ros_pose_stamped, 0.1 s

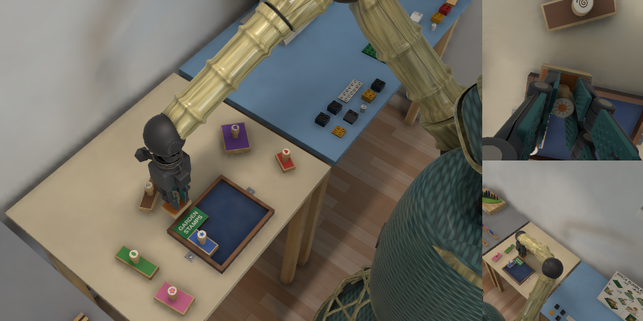R 673 129 103, 0 1 -100, -27 -96 -1, 17. Camera 246 648 1170, 25 -52 -81, -90 -44 0
pose: {position: {x: 0.6732, y: 0.1286, z: 0.1026}, orientation: {x: -0.990, y: 0.138, z: -0.001, w: 0.006}}
gripper: {position: 0.0175}

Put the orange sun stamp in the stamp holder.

pose: {position: {x: 0.6374, y: 0.0905, z: 0.0964}, orientation: {x: -0.990, y: 0.138, z: 0.004, w: 0.003}}
gripper: {position: 0.0095}
